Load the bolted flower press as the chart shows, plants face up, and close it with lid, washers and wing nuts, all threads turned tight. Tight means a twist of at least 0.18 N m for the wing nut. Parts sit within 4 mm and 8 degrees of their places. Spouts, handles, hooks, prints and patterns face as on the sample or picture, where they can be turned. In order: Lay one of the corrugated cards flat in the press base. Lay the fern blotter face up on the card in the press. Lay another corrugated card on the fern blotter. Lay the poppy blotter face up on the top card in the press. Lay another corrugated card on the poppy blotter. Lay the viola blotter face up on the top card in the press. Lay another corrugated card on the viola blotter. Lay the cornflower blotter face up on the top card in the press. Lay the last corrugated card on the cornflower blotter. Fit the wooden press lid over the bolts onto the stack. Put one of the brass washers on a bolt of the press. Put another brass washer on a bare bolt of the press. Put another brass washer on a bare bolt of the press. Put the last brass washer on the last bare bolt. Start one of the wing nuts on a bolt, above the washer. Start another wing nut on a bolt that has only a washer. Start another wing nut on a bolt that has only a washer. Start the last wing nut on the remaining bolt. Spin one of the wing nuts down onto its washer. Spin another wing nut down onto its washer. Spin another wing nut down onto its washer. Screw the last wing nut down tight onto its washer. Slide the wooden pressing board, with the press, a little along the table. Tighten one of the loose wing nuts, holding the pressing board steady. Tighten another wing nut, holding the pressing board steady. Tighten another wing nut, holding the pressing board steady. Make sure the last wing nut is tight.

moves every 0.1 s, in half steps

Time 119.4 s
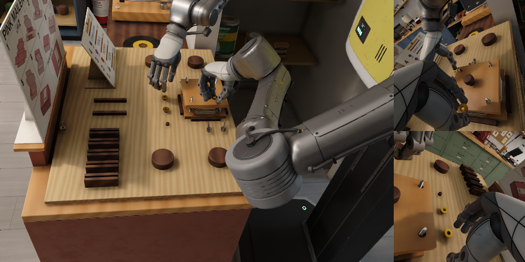C543 R498666480498600495454495411044t514521634i525581636m507580635r489581631e569588562 L535653454497600503568504427013t516466634i525436635m506438635r489442631e543604344

L548492546e495516556
R503498497 L530506527
L515506508
hold
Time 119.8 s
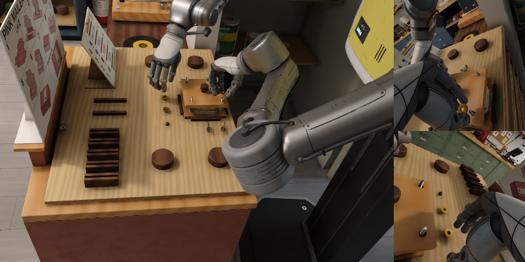C543 R498666481498600495454495411044t514521634i525581636m507580635r489581631e569588562 L540654460497600502568504427013t516466634i525436635m506438635r489442631e542607352

hold
hold
L504508502
L505516503
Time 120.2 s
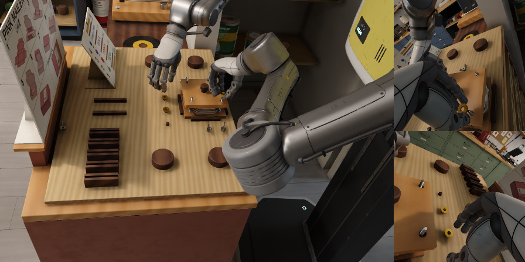C543 R498666481498600495454495411044t514521634i525581636m507580635r489581631e569588562 L540655460497600503568504427013t516466634i525436635m506438635r489442631e543608352

L504518502
L504518499
L503514497
L502510499
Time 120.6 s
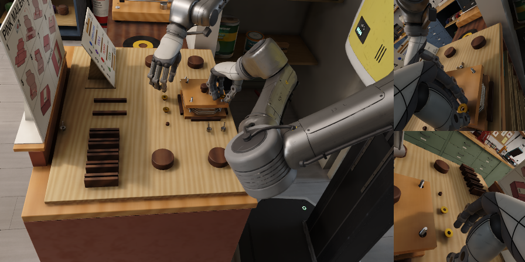C543 R498666481498600495454495411044t514521634i525581636m507580635r489581631e569588562 L541659460497600503568504427013t516466634i525436635m506438635r489442631e544610352

L502506499
hold
hold
Lt500493498
Rt500502500i500498500m500499500r500498500 Lt500495498i500503499m500502499
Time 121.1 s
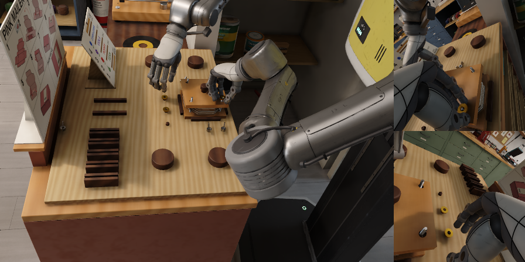C543 R498666481498600495454495411044t514521634i525581636m507580635r489581631e569588562 L541659460497600503568504427013t516466634i525436635m506438635r489442631e545611352

Rt501505500i500495500m500495500r500495500 Lt500498500i500501500m500501500
Ri500495500 Lt500501500i500499500m500499500
Rt501504500i500496500m500496500r500496500 Lr500499500
Rt500501500m499500500 Lt500501500i500499500m500499500r500498500
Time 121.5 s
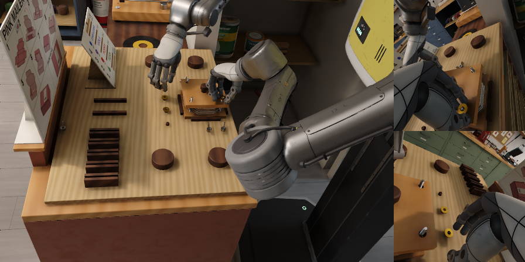C543 R498666480498600495454495411035t514525634i525576636m507576635r489576631e569588562 L541659460497600503568504427015t516467634i525435636m506437636r489442631e545611352

Rt500507499i499495499m500498500 Lt500501500i500499500m500499500r500498500
Rt500501500i500499500m500499500 Lt500503500i500497500m500497500r500496500
Rt500503500i500498500 Lt499506500i500493500m500491500r500491500
Rt500498501i500502500 Li500492500m500490500r500488500
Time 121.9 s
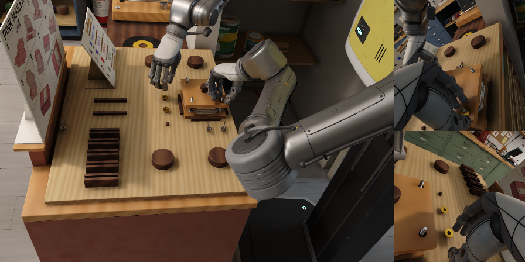C543 R498666480498600495454495411029t515528634i525573635m506574635r489575631e569588562 L541659460497600503568504427023t515471634i525431635m506433635r489437631e545611352

Lt500503500m500493500r500490500
Lr500493500
hold
R501498494 L502494499
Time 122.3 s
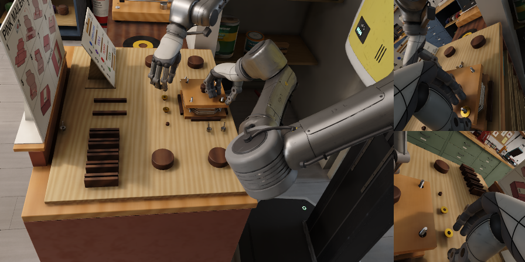C543 R498666480498600495454495411031t515527634i525574635m506574635r489575631e569588562 L541659460497600503568504427032t515473634i525426635m507426635r489426631e545611352

R498494478 L502478499
R495492463 L498464494
R496504467 L482468468t500499500e486468470
R498518478503500500500 L463484443e491464440
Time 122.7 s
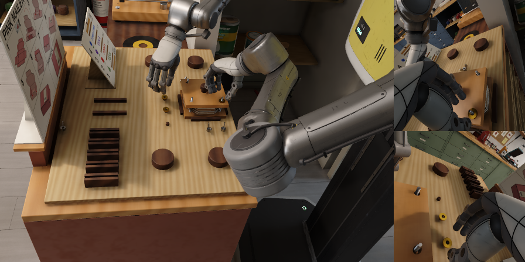C543 R497666475498600495454495411031t515527634i525574635m506574635r489575631e567591559 L539654458497600503568504427032t515473634i525426635m507426635r489425631e543607350

R501514489 L445504434
L435518434
L427524449
L417524465e499474467
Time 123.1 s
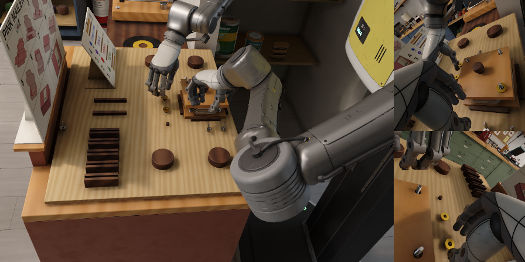C543 R497668474498600496454496411031t515527634i525574635m506574635r489575631e567593558 L525657445497600503568504427031t515473634i525426635m507426635r489425631e544602336

L415522479e491474486
R502500499 L424518487
L445512494
L465506495501500502500
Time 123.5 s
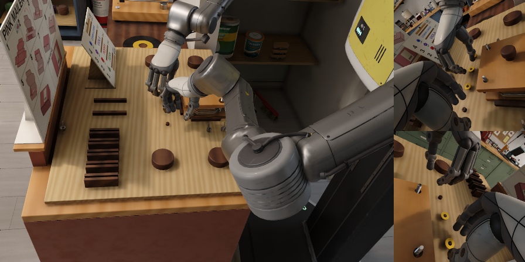C543 R496669474498600496454496411031t515527634i525574635m506574635r489575631e567593558 L509661441498600503568504427031t515473634i525426635m507426635r489425631e542598335

L485502497
hold
hold
hold
hold
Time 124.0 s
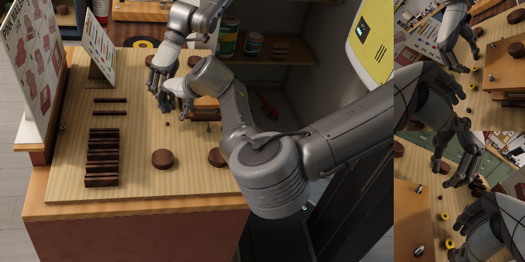C543 R497669474498600496454496411031t515527634i525574635m506574635r489575631e567593558 L507662441497600503568504427031t515473634i525426635m507426635r489425631e542597335

R503512497
R503524497
R503526497
R503520497
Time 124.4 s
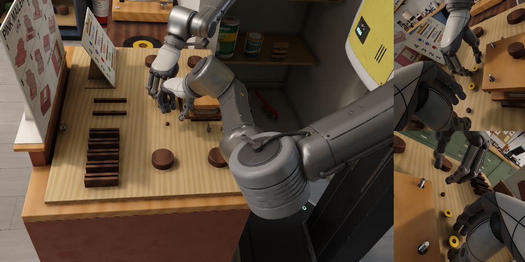C543 R497673474498600496454496411031t515527634i525574635m506574635r489575631e567595557 L507662441497600503568504427031t515473634i525426635m507426635r489425631e542598335

R503512497
hold
hold
hold
Rt501504500i500498500m500497500r500497500
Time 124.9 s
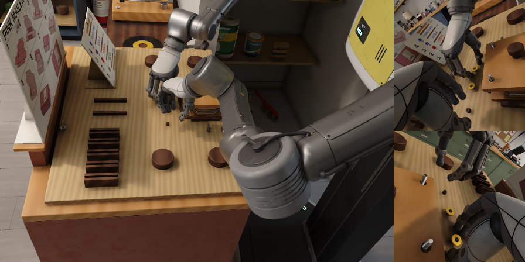C543 R497674474498600497454496411031t515527634i525574635m506574635r489575631e567596557 L507662441497600503568504427031t515473634i525426635m507426635r489425631e542598335

Rt501505500i500496500m500496500r500495500
Rm500496500r500495500
Rt501506500i500496500m500495500r500495500
Ri500496500m500495500r500495500
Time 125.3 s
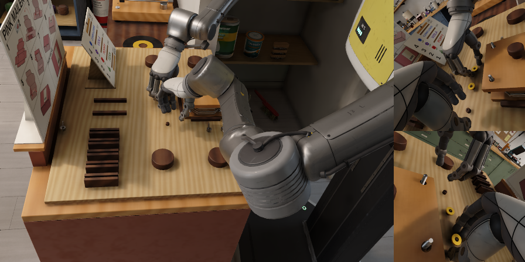C543 R497674474498600497454496411024t515529635i525570635m506569635r489569631e567596557 L507662441497600503568504427031t515473634i525426635m507426635r489425631e542598335

Rt501506499i500496500m500495500r500495500
Rt501507499i500496500m500495500r500495500
Ri500496500m500495500r500495500
Rt501505500i500496500m500495500r500495500
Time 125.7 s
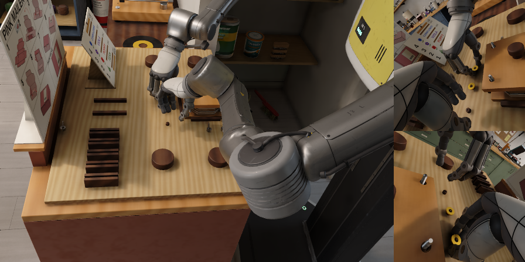C543 R497674474498600497454496411015t516533634i525565635m506563635r489563631e567596557 L507662441497600503568504427031t515473634i525426635m507426635r489425631e542598335

Rt500502500i500499500m500500499
Rt501507498i500498499m500500499
Rt501508498m500499499
Rt501509498i499496499m500497500
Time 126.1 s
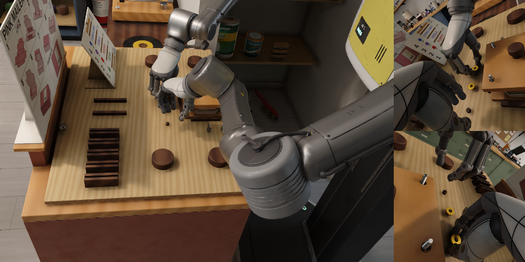C543 R497674474498600497454496411014t516534634i525565635m506563635r489559631e567596557 L507662441497600503568504427031t515473634i525426635m507426635r489425631e542598335

Rt501508498m500497499r500499500
R503486497t501508498m500497499
R503462497t501508498
R517436502t501508498
